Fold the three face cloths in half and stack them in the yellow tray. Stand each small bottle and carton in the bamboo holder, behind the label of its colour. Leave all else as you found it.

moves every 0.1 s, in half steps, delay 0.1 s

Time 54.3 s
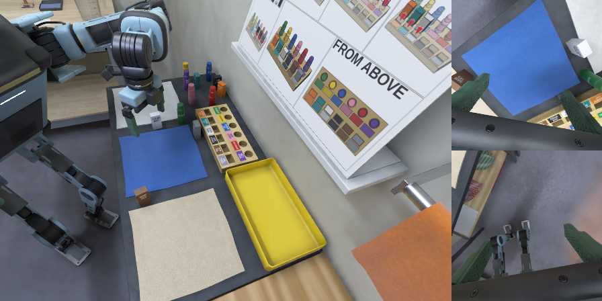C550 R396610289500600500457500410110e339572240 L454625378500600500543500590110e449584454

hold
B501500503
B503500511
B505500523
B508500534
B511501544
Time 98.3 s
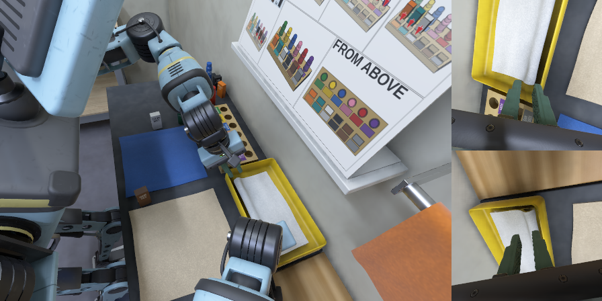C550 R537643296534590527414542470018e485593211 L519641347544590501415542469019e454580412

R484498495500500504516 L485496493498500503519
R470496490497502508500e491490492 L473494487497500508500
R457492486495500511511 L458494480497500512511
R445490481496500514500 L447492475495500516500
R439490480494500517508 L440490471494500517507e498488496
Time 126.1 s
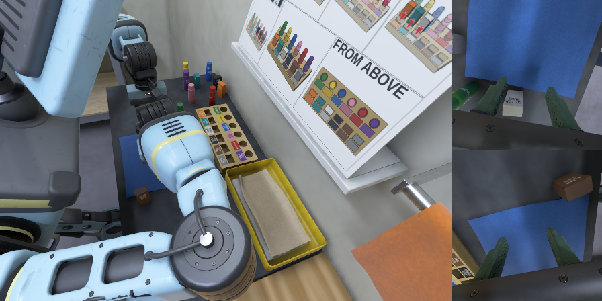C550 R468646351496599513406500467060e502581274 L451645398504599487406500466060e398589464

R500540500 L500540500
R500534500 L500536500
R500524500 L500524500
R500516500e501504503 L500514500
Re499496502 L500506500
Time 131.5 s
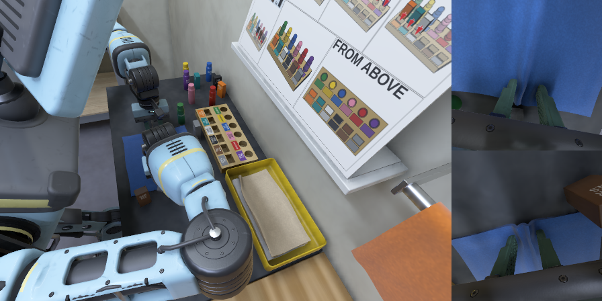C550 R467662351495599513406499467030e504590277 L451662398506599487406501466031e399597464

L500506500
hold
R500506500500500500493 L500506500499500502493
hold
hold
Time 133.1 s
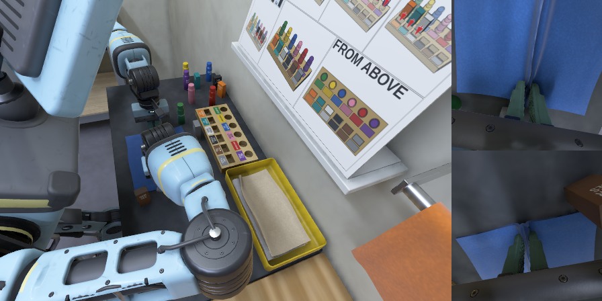C550 R467662351495599513406500466007e504590277 L451661398505599487406500466009e399597464

hold
R500506500
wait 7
L499504502
hold
L500506500
hold
hold
hold
hold
hold
L499504502
hold
L500506500
hold
hold
hold
hold
hold
hold
L499504502
hold
L500506500
hold
hold
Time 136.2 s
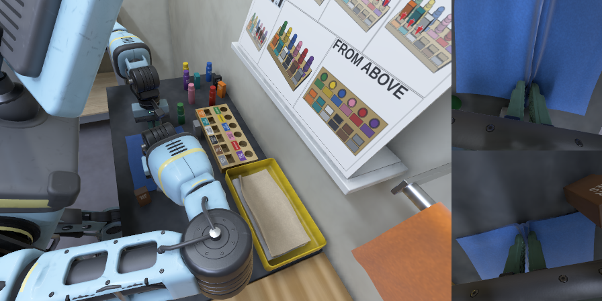C550 R467662351495599513406500467007e504590277 L451661398505599487406500466009e399597464

hold
hold
hold
hold
L499504502
hold
L500506500
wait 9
L499504502
hold
L500506500
hold
hold
hold
hold
R500504500 L499504502
R500500500 L499500502
R501496498 L500496500
R501490498 L500490500
R500484500 L500484500
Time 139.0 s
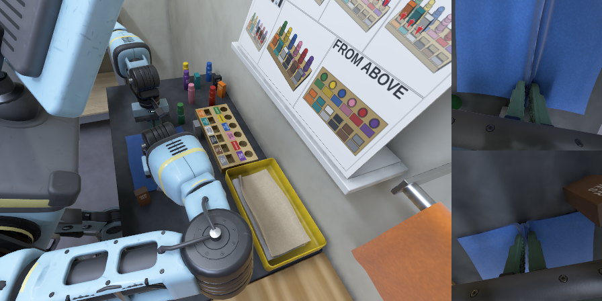C550 R467662351495599513406499467007e504590277 L451661398505599486406500466008e399597464

R500480500501500498500 L499480502
R500478500 L499478502
R500476500 L500476500
R501474498 L500474500
R501472498 L500472500502502501500
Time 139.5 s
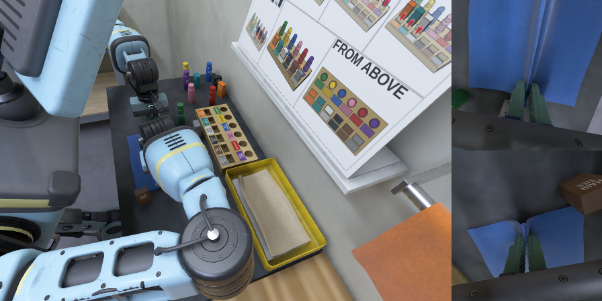C550 R467656351496599513406500467007e503587276 L451655398505599486406500466008e398595464

R500468500500498500500 L500470500
R500466500 L502466501
R500464500 L501464503
R500462500 L500462500
R500462500 L500462500e497476498
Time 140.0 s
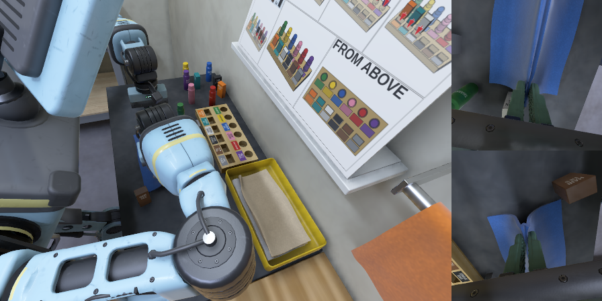C550 R467646351495599513406500466007e502583274 L451645398504599487406500467008e398592464

R501462498e494476494 L502464501
R501462498e493476496 L502464501
R501464498e494478494 L500464500
R502464497 L501464498
R504464493501500498500 L504464493501500498500
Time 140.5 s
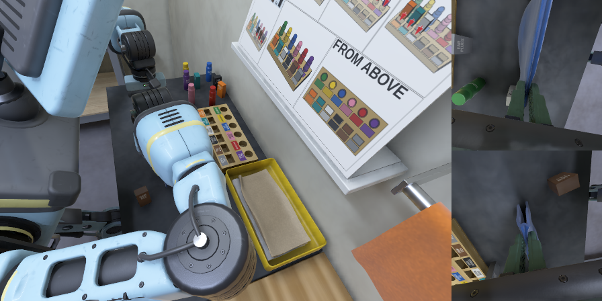C550 R467636351495599513406500466007e501577273 L451635398504599487406500467008e398586463

R509466487 L510464488502498497500
R511466479500500496500 L512468482502500497500
R517468473502500494500 L515468476503500495500
R519470470503500492500 L518470471503500492500
R523474465503500492500 L523474467503500492500
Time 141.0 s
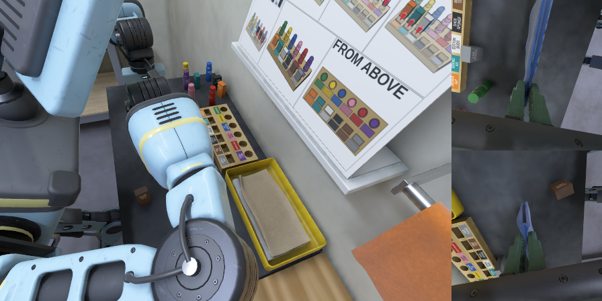C550 R471626346499599515406504467007e500573267 L454625393508599488406504467008e402581461

R528476461501500491500 L528476463503500492500
R533482460502500489500 L533482460504500491500
R537488457504500491500e492498442 L537488457504500491500e546472470
R542494453504500491500e491502437 L541494455504500491500e546472465
R546498451503500488500 L545498453505500489500
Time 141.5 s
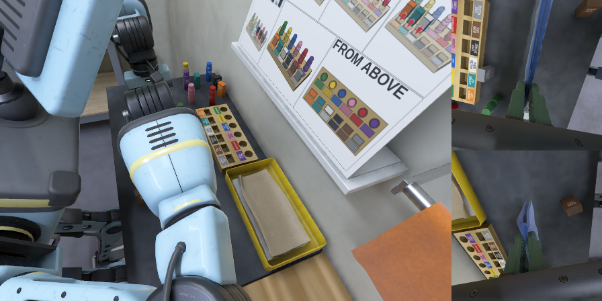C550 R479621335507598518407513467007e498571253 L463620382516598491406513467008e413574454

R547500449503500488500 L546500451505500489500
R547502449503500488500 L546500451503500488500
R547502449503500488500 L546500451504500486500
R547500449503500488500 L546500451506500487500
R548498448503500488500e475516436 L546500451505500489500e544482450
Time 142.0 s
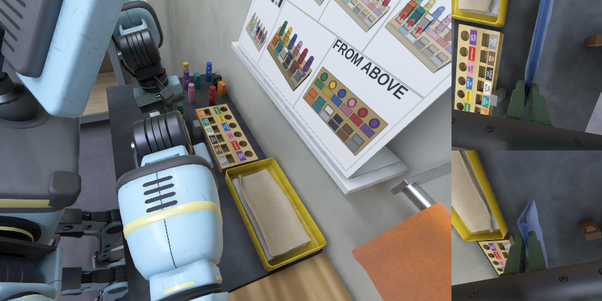C550 R492622321518596522409524467007e495576235 L475620368527596495408524468008e427569443

R548500448503500488500 L547500452503498488500e540484449
R549500450504500486500 L547500452504500486500e538486448
R549500450503500488500 L547500452506500487500e536488447
R547500452503500488500 L546500454505500489500e534490448
R549498453504502486500 L547500457505500489500
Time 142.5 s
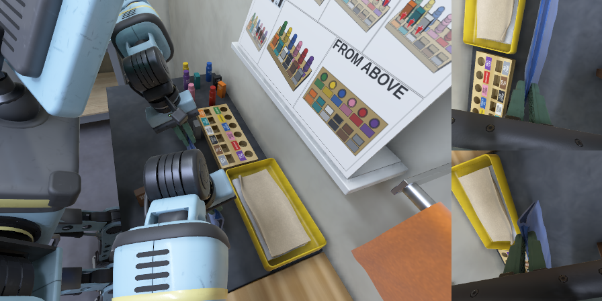C550 R505622307528593525412535468007e488582218 L488619354537593498412535469008e439565429

R549500460504502486500 L549500465504500486500
R552500471504500486500 L551502473505500484500
R553500484505500484500 L554502487505500484500
R555500492506502483500 L555502495506500483500
R555502500506500483500 L555504500506500483500
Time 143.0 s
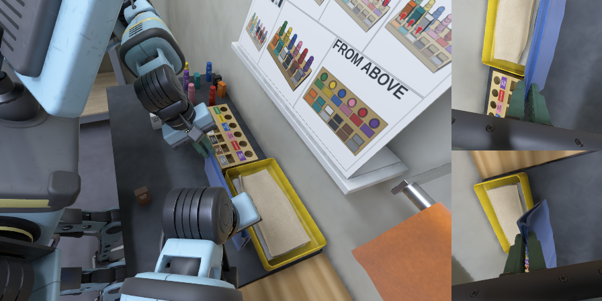C550 R518622299540587530417548470007e482588209 L501619346549587502417547471008e445565417

R556502502506500483500 L554504504506500483500
R556502505506502483500 L555504507506500483500
R556502505506502483500 L557504508506500483500e508502484
R556502505505500482500 L557504508506500483500
R554500504506500483500e502502504 L555504507506500483500
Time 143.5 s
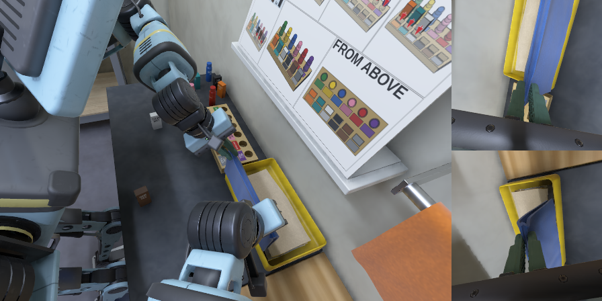C550 R533623300552578534426561473007e482591208 L517620347562578507426561474008e448566412

R551502506507500485500 L551506509505500484500
R547502509506500487500 L547506509505500489500
R543506511504500491500 L543506511504498491500
R540508512502502494500 L539510513
R536510514 L536512514
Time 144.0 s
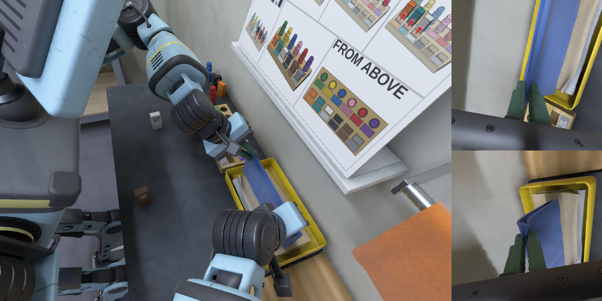C550 R546624301560571537433570476007e483592210 L529621348570571510433570476008e451569409

R535510513501500498500 L535512513501500498500
R533512512 L532514513
R531510511 L532514513
R532510513 L534512514
R532512513 L532512513e505506492
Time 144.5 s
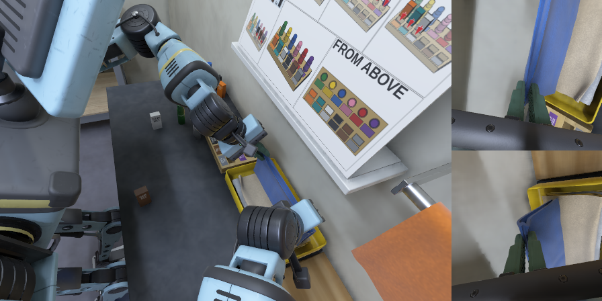C550 R556627305561570537433570476007e488593215 L538625351570570510433570476008e454574407

R530510512 L531510511e505508492
R530508510 L530508510e507514493
R525510509 L525510509e506514494
R520508506 L521508509
R514504504 L513504506
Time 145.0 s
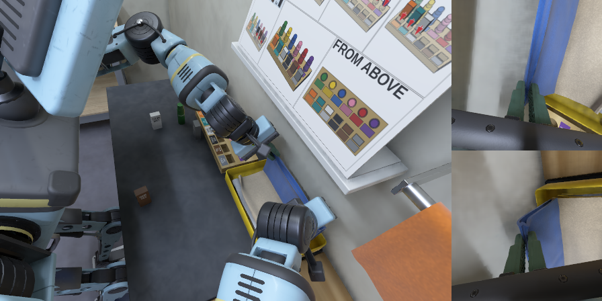C550 R563630308561570537433570476007e492594220 L546628354570570510433570476008e455577405

R508502503 L508502503
hold
hold
L500500500
hold
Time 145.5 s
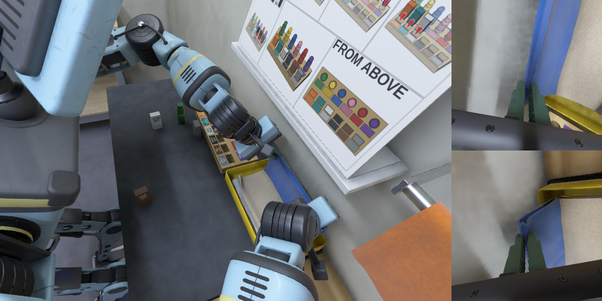C550 R565630308561570537433570476007e492594221 L548628355570570510433570476008e456578405

hold
hold
hold
hold
hold
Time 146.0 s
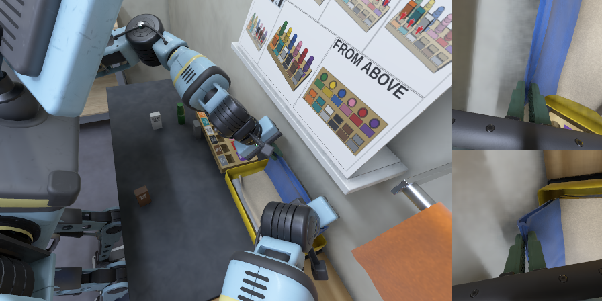C550 R565630308561570537433570476007e492594221 L548628355570570510433570476008e456578405

hold
hold
hold
hold
hold
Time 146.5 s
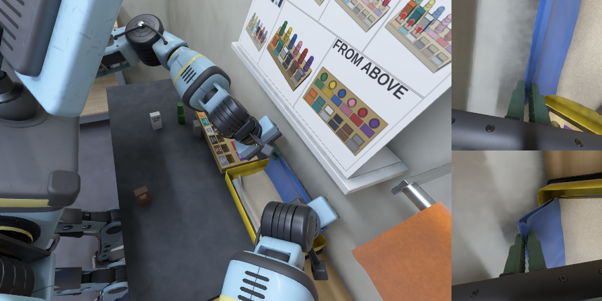C550 R565630308561570537433570476007e492594221 L548628355570570510433570476008e456578405

R502502501 L502502501
R503504502 L503504502
R506506502499500497500 L505508503
R508508503 L508510503501502498500
R504510500 L506510502
